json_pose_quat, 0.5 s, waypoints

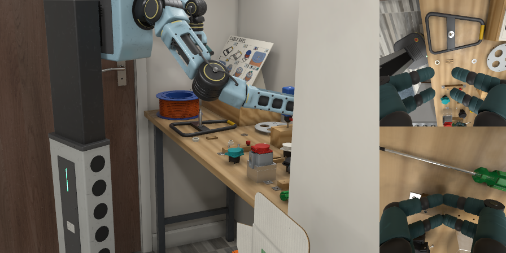R 276 -641 22, -1 0 -100, -100 9 1, 0, tips 19 -6 109, 19 7 109, -19 6 109, -19 -7 109. L 439 -15 290, 0 1 -100, 89 -46 0, 22, tips 19 19 109, 19 -19 109, -19 -19 109, -19 19 109. Base. Camera -914 -1341 575, 68 68 -28, 71 -71 -1
{"right": {"position": [0.276, -0.641, 0.022], "rotation": [0.003, 0.673, -0.740, -0.001], "gripper": 0.000, "thumb": [0.019, -0.006, 0.109], "index": [0.019, 0.007, 0.109], "middle": [-0.019, 0.006, 0.109], "ring": [-0.019, -0.007, 0.109]}, "left": {"position": [0.439, -0.015, 0.290], "rotation": [0.002, -0.854, -0.521, -0.002], "gripper": 0.022, "thumb": [0.019, 0.019, 0.109], "index": [0.019, -0.019, 0.109], "middle": [-0.019, -0.019, 0.109], "ring": [-0.019, 0.019, 0.109]}, "base": [0.000, 0.000, 0.000]}

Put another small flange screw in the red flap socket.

{"right": {"position": [0.238, -0.581, 0.114], "rotation": [-0.013, 0.606, -0.795, -0.003], "thumb": [0.019, -0.004, 0.108], "index": [0.019, 0.004, 0.107], "middle": [-0.019, 0.004, 0.107], "ring": [-0.019, -0.004, 0.107]}, "left": {"position": [0.440, -0.015, 0.290], "rotation": [0.003, -0.854, -0.521, -0.002], "thumb": [0.019, 0.020, 0.109]}}
